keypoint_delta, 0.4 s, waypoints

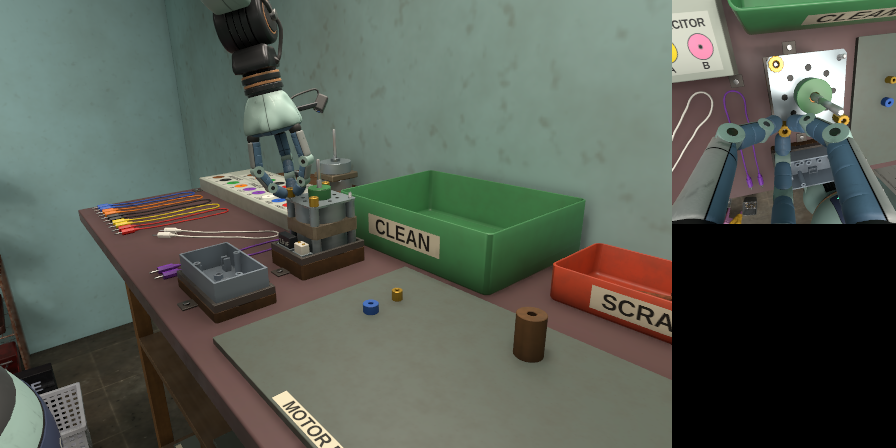R -81 177 735, 19 98 -4, -1 -4 -100, 9, tips 0 -11 147, 11 6 147, -13 6 146. Base. Camera 300, -1 31 95, 100 5 0

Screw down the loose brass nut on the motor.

R488502500492503505548487490t500490499i509505499m493505500 B500500500
